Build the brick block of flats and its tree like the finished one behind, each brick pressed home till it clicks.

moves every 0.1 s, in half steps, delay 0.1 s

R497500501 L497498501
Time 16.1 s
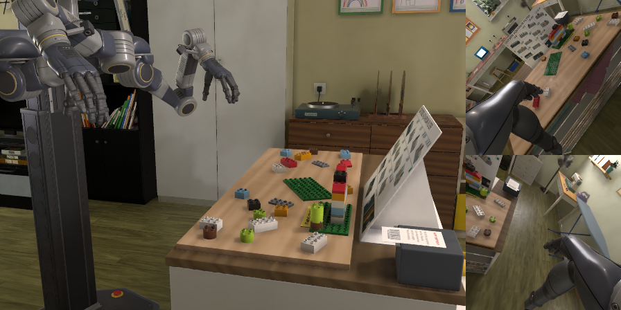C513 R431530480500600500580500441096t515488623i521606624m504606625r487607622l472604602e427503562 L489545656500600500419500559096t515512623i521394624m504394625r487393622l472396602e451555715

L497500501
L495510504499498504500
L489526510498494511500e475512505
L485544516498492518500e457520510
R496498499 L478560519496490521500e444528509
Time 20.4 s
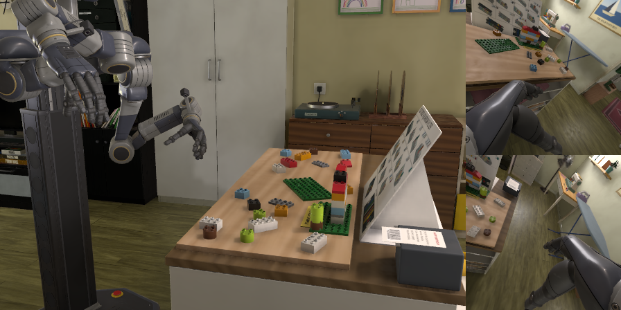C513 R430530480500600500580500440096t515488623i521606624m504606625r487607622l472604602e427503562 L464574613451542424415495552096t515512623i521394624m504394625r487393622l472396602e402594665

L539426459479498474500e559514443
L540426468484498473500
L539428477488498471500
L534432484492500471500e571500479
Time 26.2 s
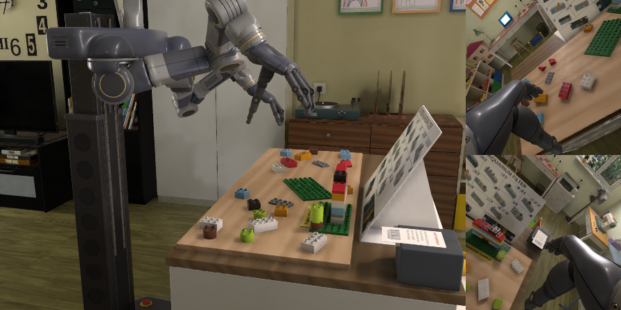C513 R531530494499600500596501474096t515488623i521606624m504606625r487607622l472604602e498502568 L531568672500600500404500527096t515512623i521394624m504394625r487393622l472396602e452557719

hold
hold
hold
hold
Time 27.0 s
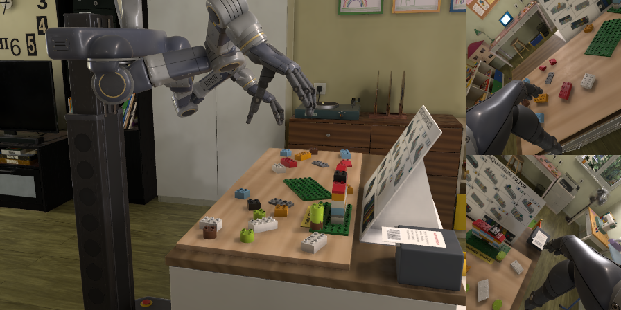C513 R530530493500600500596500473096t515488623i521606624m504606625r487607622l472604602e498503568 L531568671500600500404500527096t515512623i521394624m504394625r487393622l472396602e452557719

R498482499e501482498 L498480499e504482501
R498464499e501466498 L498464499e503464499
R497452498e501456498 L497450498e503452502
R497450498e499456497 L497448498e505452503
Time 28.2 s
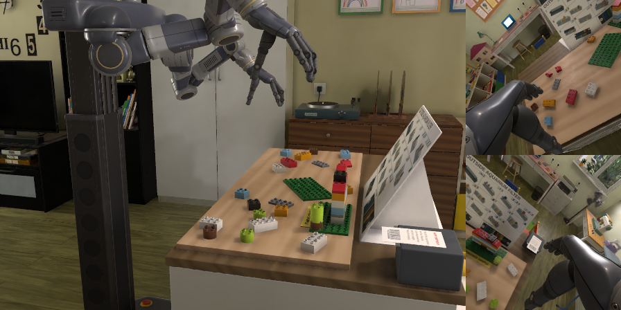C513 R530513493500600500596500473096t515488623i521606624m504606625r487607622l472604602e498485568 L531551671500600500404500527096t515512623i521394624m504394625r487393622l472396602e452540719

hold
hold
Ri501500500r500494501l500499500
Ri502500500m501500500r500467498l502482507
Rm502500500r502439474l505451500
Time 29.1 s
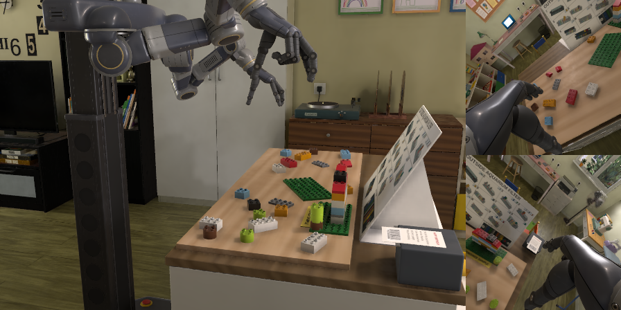C513 R530513493500600500596500473096t515488623i524605624m506606625r490540570l478538564e498485568 L531551671500600500404500527096t515512623i521394624m504394625r487393622l472396602e453539719

Rr500500498
Rr500500498l500501497
Rr500500498 Li501500500r500507501l500501500
Rr500500498 Li502500500m501500500r500533498l502518507
Rr500500498 Lm502500500r502561474l505549500
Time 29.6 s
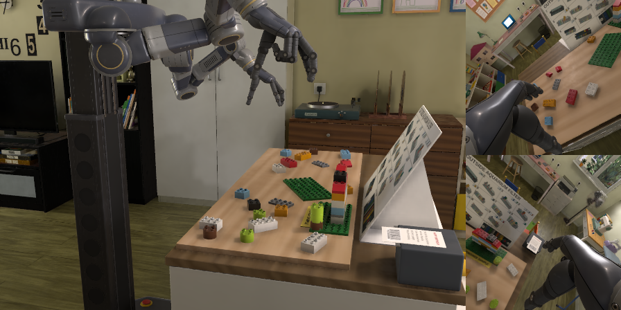C513 R530513493500600500596500473096t515488623i524605624m506606625r490540568l478539560e498485568 L531551671500600500404500527096t515512623i522395624m504394625r487407623l472401605e453539719

Rl501500500 Li502500500r502553453l507561474
Lr504527453l505541452
Ll503514463
Lr500501492l500500483
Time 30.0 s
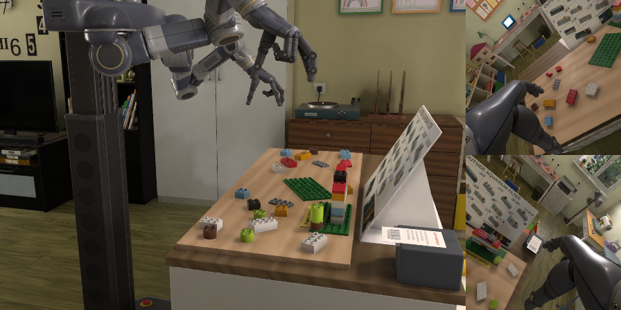C513 R530513493500600500596500473096t515488623i524605624m506606625r490540566l479539560e498485568 L531550671500600500404500527096t515512623i524395624m506394625r490460571l479462565e453539719

Lr500500498
R493506500t500507501i500490501m500492500 L498502496t500493501i500510501m500508500r500500496l500499497
R486518500t500512501i500485501m500488500 L499508490500496500500t500488501i500515501m500512500e510516492
R477540502t500513501i500487500m500488500 L503520481500492500500t500487501i500513500m500512500e520534480
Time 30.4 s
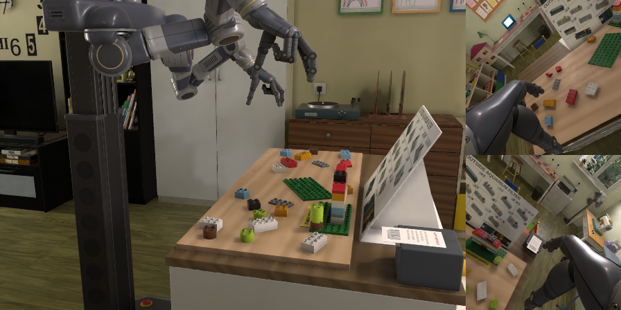C513 R530514493500600500596500473093t515492624i524598626m506601625r490540566l479539560e498486568 L531551671500600500404500527093t515508624i524402626m506399625r490460567l478461560e453541718

R465566503t500512500i500489500m500488500 L507534467500486500500t500488500i500511500m500512500e526542474
R456584505t500513500i500488500m500488500 L511548457502480501500t500487500i500512500m500512500
R450592503t500512500i500488500m500488500 L514556449502476501500t500488500i500512500m500512500
R449594505500498500500t500511500i500495500m500489500e503542507 L514560445501476498500t500489500i500505500m500511500
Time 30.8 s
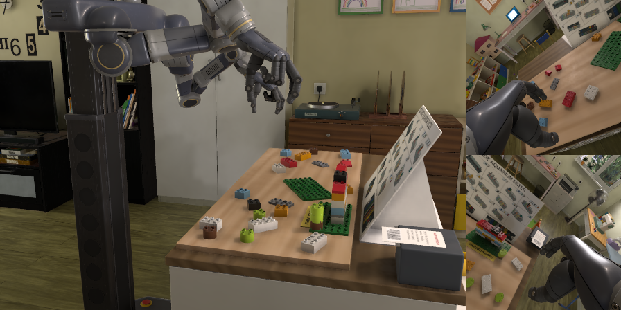C513 R521532494500600500596500473056t515511624i524580625m506583625r490540566l479539560e499494572 L534561662499600500401499512056t515489624i524420625m506417625r490460566l478461560e460549713

R448596507t500503500i500496500m500495500e502540508 L514560445501476498500t500497500i500504500m500505500
R448596507t500503500m500496500e502542501 L514560445501476498500t500497500m500504500
R448594507t500501500e503544499 L514560445501476498500t500499500
R449594505t501511498i499494499m500494498r500501498l500500498e501548496 L513560447501476498500t501489498i499506499m500506498r500499498l501500498e529524478
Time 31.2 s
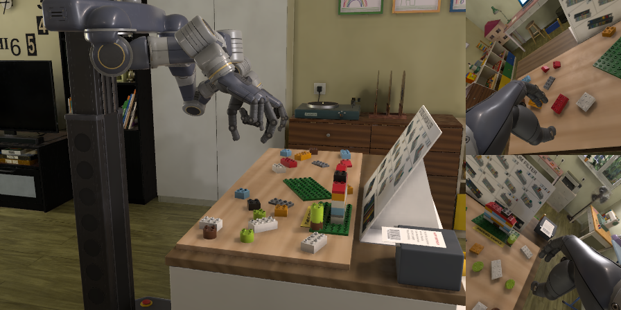C513 R510553496500600500597500474045t515516624i524576625m506576625r490540566l479539560e499503573 L537575650500600500400500494045t515484624i524424625m506424625r490460566l478461560e467557705

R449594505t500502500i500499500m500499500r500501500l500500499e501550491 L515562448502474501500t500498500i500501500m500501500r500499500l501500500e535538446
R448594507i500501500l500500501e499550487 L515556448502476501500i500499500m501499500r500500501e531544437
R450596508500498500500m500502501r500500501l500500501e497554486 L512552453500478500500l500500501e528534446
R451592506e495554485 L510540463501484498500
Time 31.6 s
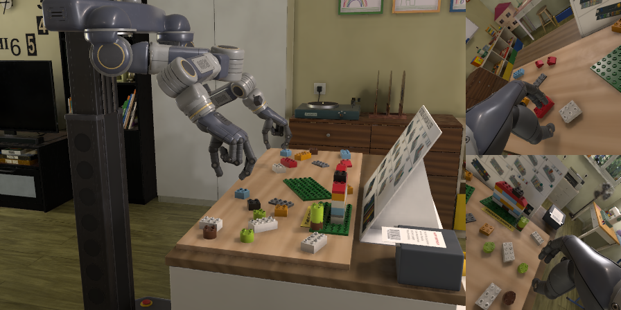C513 R500571497500600500597500474041t515519624i524575625m506575625r490541566l479539560e499515570 L540586640499600500402499479041t515481624i524425625m506425625r490460566l479461560e474564694

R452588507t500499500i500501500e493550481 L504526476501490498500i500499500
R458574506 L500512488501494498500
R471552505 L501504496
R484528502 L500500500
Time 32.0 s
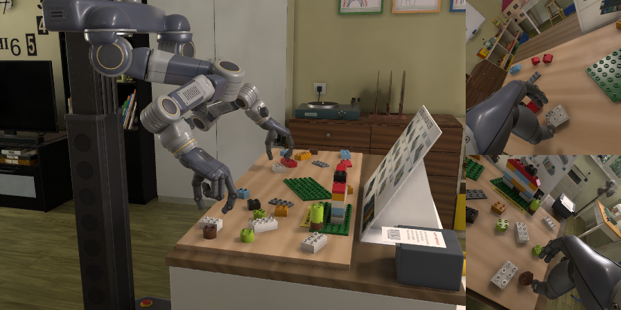C513 R491589499500600500597500475043t515518624i524576625m506575625r490540566l478539560e497525567 L542592635500600501404500471043t515482624i524424625m507424625r490460566l479461560e476566690

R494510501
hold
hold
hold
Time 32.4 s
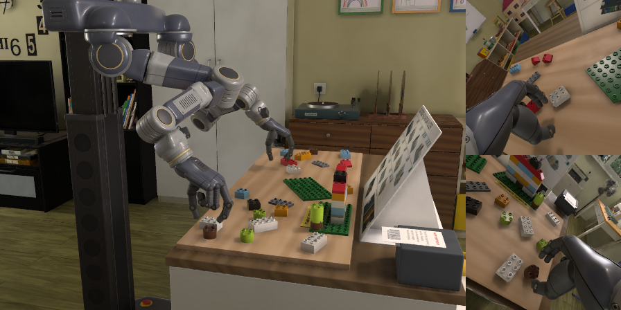C513 R490591499500600500597500475043t515518624i524576625m506575625r490540566l478539560e497525567 L542592635500600501404500471043t515482624i524424625m507424625r490460566l479461560e476566690

hold
R497498501
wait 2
L510498495498498499500
L524498489498496499500
L538500482499496502500
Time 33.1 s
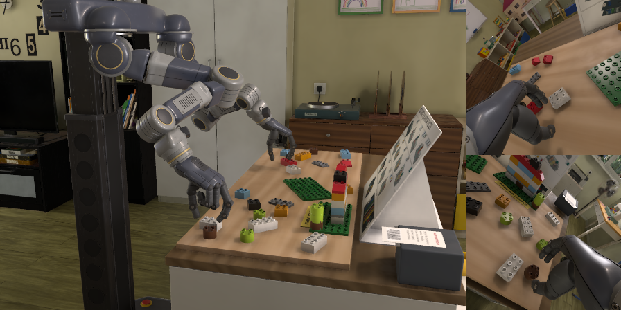C513 R490591499500600500597500475043t515518624i524576625m506575625r490540566l478539560e497525567 L546592634500600500405500470043t515482624i524424625m507424625r490460566l479461560e478566689

L549498477500494500500
L542498480
L526498489498498499500
L510498495498498499500
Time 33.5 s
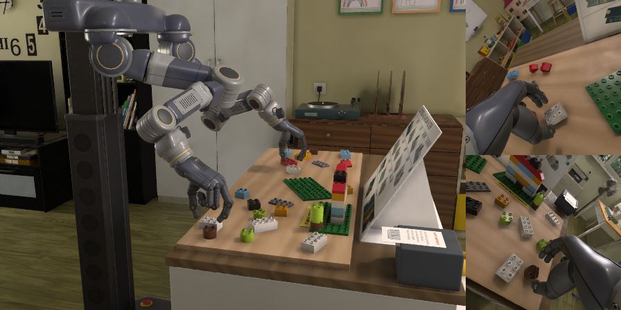C513 R490591499500600500597500475043t515518624i524576625m506575625r490540566l478539560e497525567 L554592630500600499406499467043t515482624i524424625m507424625r490460566l479461560e487564684

L501498498
hold
hold
L497516501
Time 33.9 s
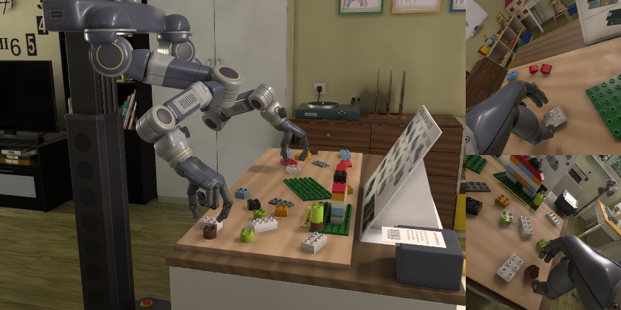C513 R490591499500600500597500475043t515518624i524576625m506575625r490540566l478539560e497525567 L554592630500600499406500467043t515482624i524424625m507424625r490460566l479461560e487564684

L497534501503502499500t500495500i500504500m500504500e489504502
L497538501i500505500e489504502
L497530501t500495500i500505500m500504500
L497516501t500496500i500505500m500504500
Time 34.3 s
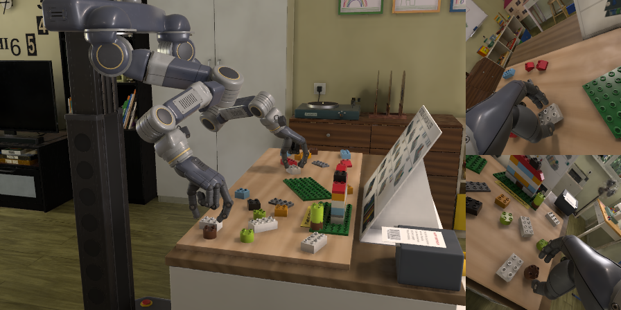C513 R490591499500600500597500475043t515518624i524576625m506575625r490540566l478539560e497525567 L554599630500600501405500468034t515477624i524429625m507428625r490460566l479461560e484565684

Lt500496500i500505500m500504500
Lt500496500i500505500m500504500
Lt500499500i500501500m499500500
Lt500494498i499502499m499502499r500500499l500500499
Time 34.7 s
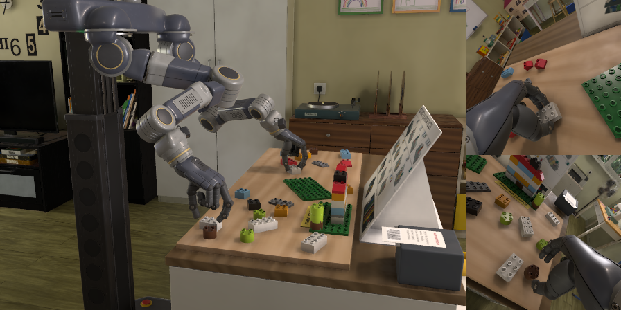C513 R490591499500600500597500475043t515518624i524576625m506575625r490540566l478539560e497525567 L554599630500600501405500468030t515476625i524432626m506431625r490460566l479461560e484566684

Lt501488497i499505498m500504498r500500497l500500497
L498492496t501485496i499507498m500506498l501500497
L499484490r500500497
L506474468500504500500i499507499r500500497l501499497
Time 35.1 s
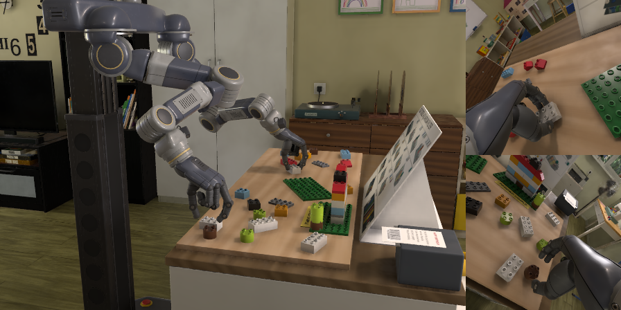C513 R490591499500600500597500475043t515518624i524576625m506575625r490540566l478539560e497525567 L554597629500600500405500468027t515474624i524432625m506432625r490460563l479461557e485565684

L511470443500506500500t501487497r500500497
L517470418500510500500i499508498m500506498r500500497l500500498e572476456
L521474402500512500500r500500497l500500498e578470446
L519480400500510500500e568470439
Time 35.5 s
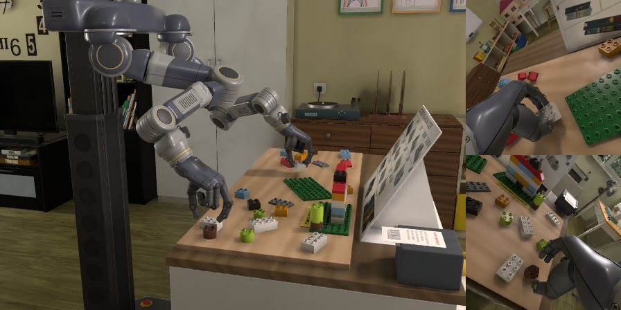C513 R490591499500600500597500475043t515518624i524576625m506575625r490540566l478539560e497525567 L558592613500600501403500474027t515474624i523432625m506432625r490460559l479460554e499560675

L516484413498510499500r500499498l500499498e552472443
L509490442
L504496469498504499500
L500500488r499499499l500499499
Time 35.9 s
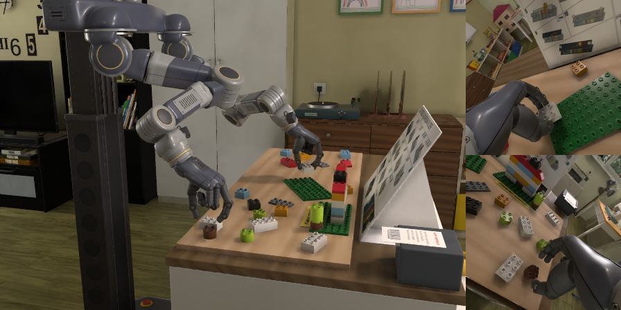C513 R490591499500600500597500475043t515518624i524576625m506575625r490540566l478539560e497525567 L561591599500600501402500479027t515474624i523432625m507432625r490459557l479459552e507556665

hold
hold
Lr500498499
hold
L497506501
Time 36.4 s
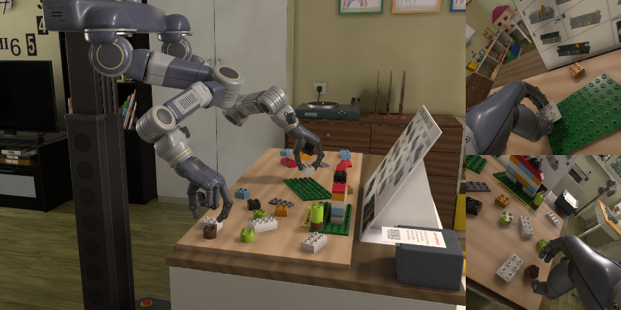C513 R490591499500600500597500475043t515518624i524576625m506575625r490540566l478539560e497525567 L561591599500600500402500480027t515474624i523432625m507432625r490457556l478458551e507556665

L496520499
L496528499
L497526501
L497520501
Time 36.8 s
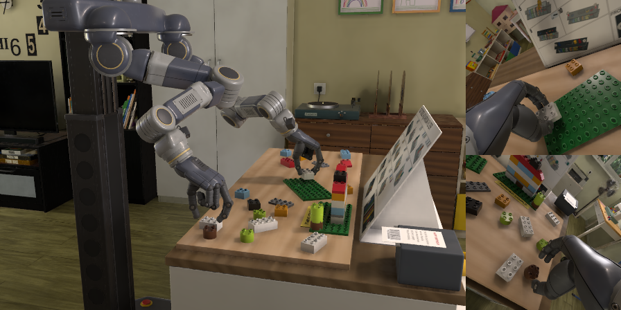C513 R490591499500600500597500475043t515518624i524576625m506575625r490540566l478539560e497525567 L560596599500600500402500480027t515474624i523432625m507432625r490457556l478458551e505558665

L498514499
L497510501
hold
hold
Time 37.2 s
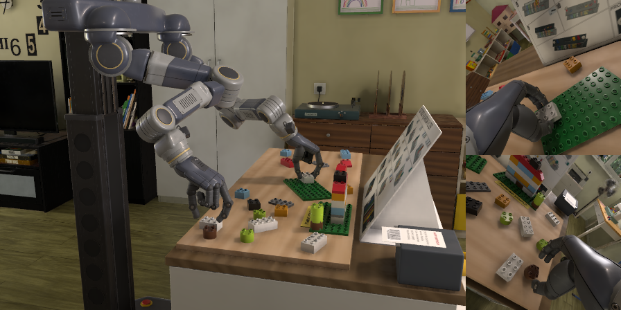C513 R490591499500600500597500475043t515518624i524576625m506575625r490540566l478539560e497525567 L560598599500600500402500480027t515474624i523432625m507432624r490457556l478458551e504559665

hold
L499510502t502476493i499512497m499510497r500500501
L499514502t504463485i498519494m499517494l500500501
L497518501t505459482i498520493m499518493
L497524501t505459481i497521493m499518493r500500499l501500500
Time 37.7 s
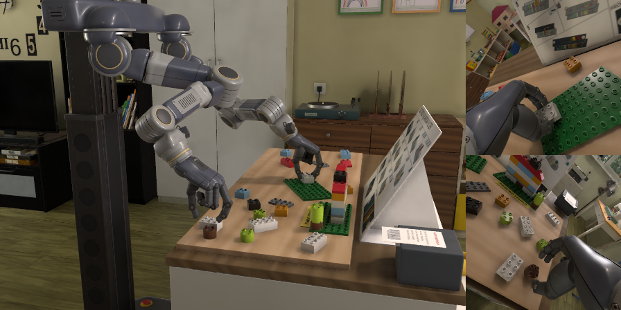C513 R490591499500600500597500475043t515518624i524576625m506575625r490540566l478539560e497525567 L560598598501600500402501479025t515473624i524433625m506433624r490457557l478458552e504559665

L499528502l500500499
L499526502m500518492
L498528503
hold
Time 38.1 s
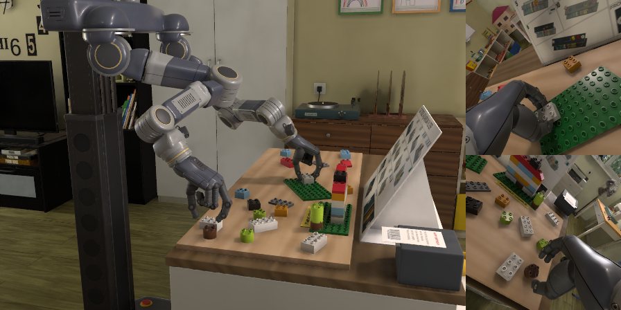C513 R489591499500600500597500475043t515518624i524576625m506575625r490540566l478539560e497525567 L560599598501600500402501480025t514474624i522434625m507434624r490457556l478458551e503559665

hold
R504518501 L497514501t504468488i499515495m499514495e504498501
R507536500t500504500i500496500m500496500 L497502501t501488498i500505499m499505499
R504540501t500505500i500495500m500495500 L497502501t500501500i500499500m500499500
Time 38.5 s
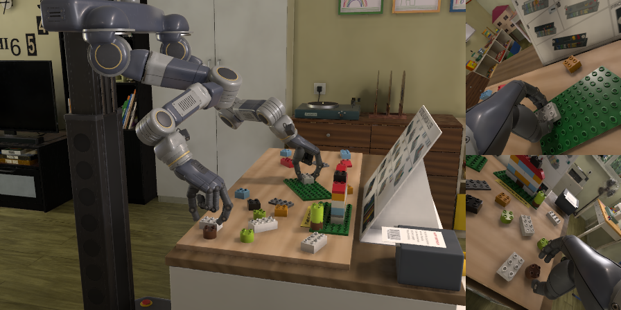C513 R491596499500600500597500475041t515519624i524575625m506574625r490540566l478539560e496527567 L560599599500600500402500479026t514474624i523433625m507433624r490457556l478458551e505559665

R500530500t500505500i500495500m500495500e497508493 L497500501t500502500i499498500m500498500
R496516499t500504500i500495500m500495500e500502493 L494492501t500502499i499496500m501497500
Rt500499500i500495500m500495500 L496482502t500503500i500496500m500496500
Ri500495500m500495500 L501470513t500507500i501493500m500493500r500500503l501501504
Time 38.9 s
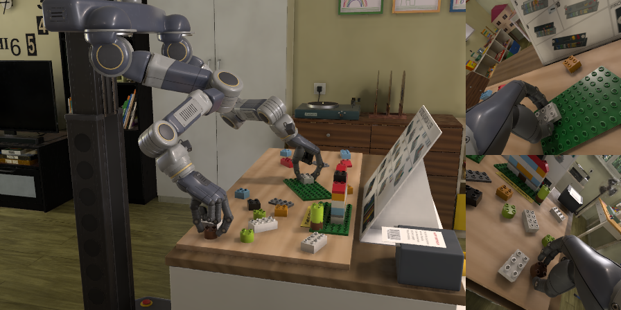C513 R491600499500600500597500475029t515523624i524568625m506567625r490540566l478539560e496529566 L560597599500600500402500480033t514478624i522429625m507430624r490457556l478458551e505559665

Ri500495500m500495500 L504464527t501505501i501495501m499494501r500501504l500501503
Ri500495500m500495500 L510472554500504500500t501503500i501497500m500497501r500502507l501502505
R499498502i500495500m500495500 L515486584500508500500r500501504l500500503e474502562
R499490502t500503500i500499500m500499500 L518494600500508500500r500499503l500499503e462504573
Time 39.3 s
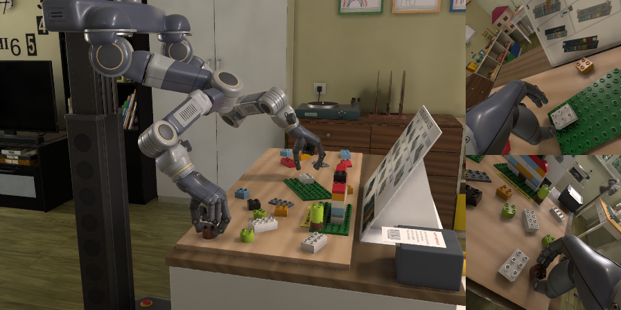C513 R491600499500600500597500475028t515520625i524563626m506562626r490540566l478539560e496528566 L563592610500600500402500482043t515483624i524425625m507424625r490459562l478460556e502558674

R499480502t500509498i499498499m500498498r500500499l500500499 L521498607500508500500r500500502l500500502e454504570
R501468506t501515497i499496498m500496497r500500497l501500497 L520500609500508500500t500499500r500500502e452502567
R510460511501498498500t501517497i499493498m500493497 L520500609500508500500e452498559
R527464527502496501500t501515497r500500497l501501497 L521500607500510500500r500501501l501500501e455494554
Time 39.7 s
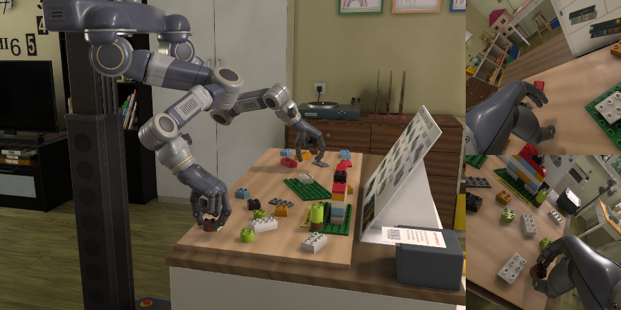C513 R493592501500600500597500476025t515523624i524563625m506563625r490540564l479539557e497525568 L568591636500600500401500489043t515482624i524424625m507424625r490459565l478460558e491559689

R546472547502496501500i499492498m500492497r500500497 L523498608500510500500r500501501e458490549
R561484564500494500500r500500497l500500498 L522498610500508500500r500501501l501500501e463488545
R570494572498492499500r500500497l500500498 L522498610500508500500l500501501e468484541
R574498574500492500500 L521498607500508500500e473482537
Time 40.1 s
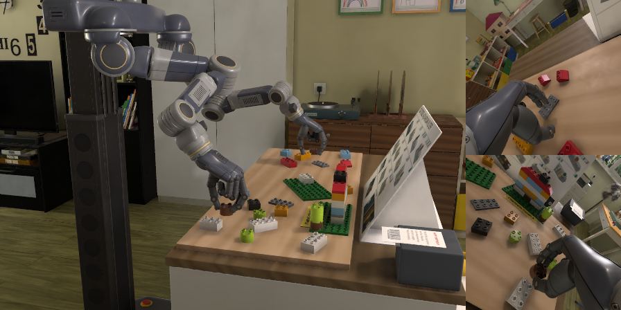C513 R507590515500600500598500481025t515523624i524563625m507563625r490540560l479540554e493517585 L574592660500600500400500496043t515482624i524424625m507424625r490460566l479461560e483556699

R572500573500492500500r500501497l500501498 L521498607500508500500e477478535
R572500573500492500500 L519498606500508500500e484476532
R572500573501494498500 L521496604501508498500e490474530
R575498572501494498500r500501498l500501498 L520498601499508497500e495474526
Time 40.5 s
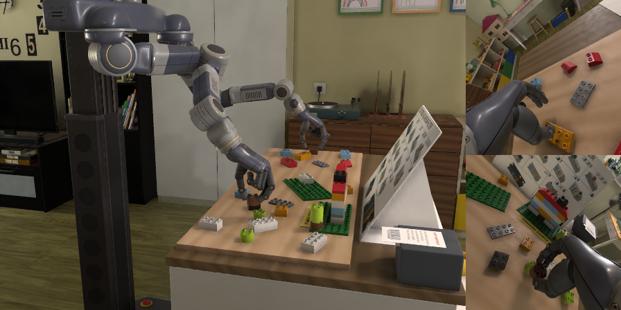C513 R521590529500600500599500485025t515523624i524563625m507563625r490541558l478541553e486509598 L578592681500600500400500502043t515482624i524424625m507424625r490460566l478461560e479551706

R575498572500492500500 L518498593498508499500
R573498571498492499500 L513496568500506500500
R572498573499492497500t502514497r499501499e481480521 L507496540501504498500
R572498573501492498500e491476511 L502498518e502498501
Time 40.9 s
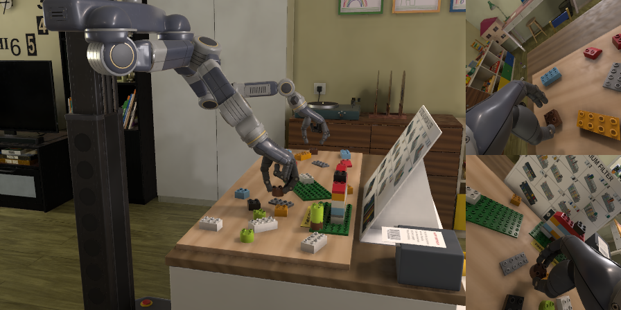C513 R540590548500600500600500492025t515523624i524563625m507563625r490542556l478542551e480504605 L582591697500600500400500506043t515482624i524424625m507424625r490460566l478461560e479547710

R571498570500492500500e495480504 L498498503e503498502
R567500565500494500500e500488500
R557502559501494498500e501494498 Le503498499
R537506538
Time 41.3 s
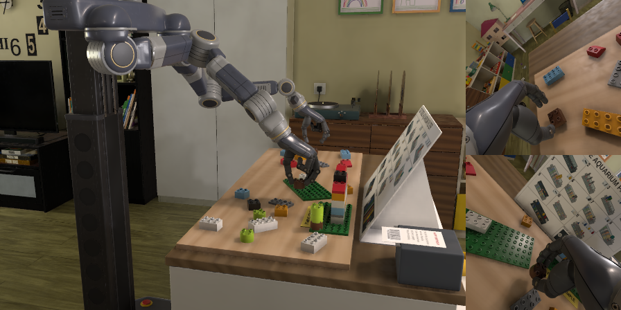C513 R553590560500600500600500497025t516523624i524563625m507562625r490543556l478542551e480500605 L582591697501600500400501506043t515482624i524424625m507424625r490460566l478461560e479546710

R519506519500498500500
R507500507
hold
hold
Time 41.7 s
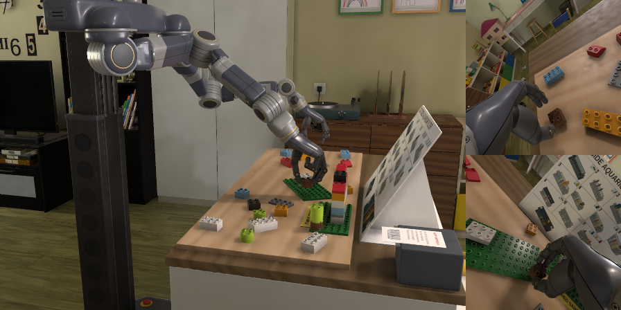C513 R556591563500600500600500497025t516523624i524563625m507562625r490543556l478542551e480501605 L582591697501600500400501506043t515482624i524424625m507424625r490460566l478461560e479547710

hold
hold
R495500497
hold
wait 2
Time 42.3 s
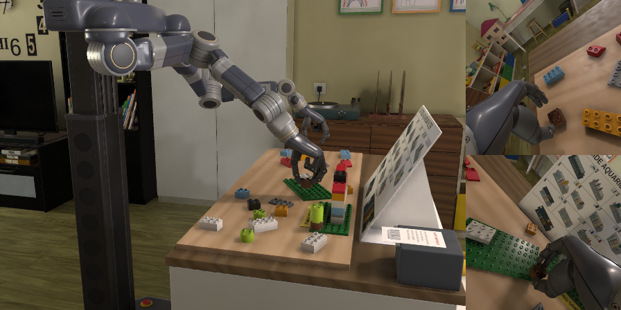C513 R556591563500600500600500497025t516523624i524563625m507562625r490543556l478542551e480501605 L582592697501600500400501506043t515482624i524424625m507424625r490460566l478461560e479547710

R499514497503502499500
R502526497506504499500
R499528497504504501500
R497524498
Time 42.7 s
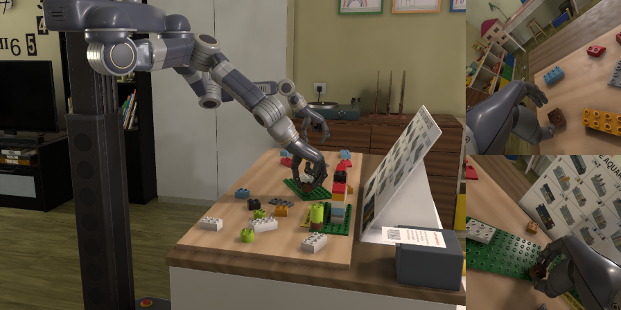C513 R556596563499600503600501495025t516523624i524563625m507562625r490543556l478542551e481504604 L582592697500600500400500506043t515482624i524424625m507424625r490460566l478461560e479547710

R498516499
R498512499
hold
Rt500515497m499493498r500501500
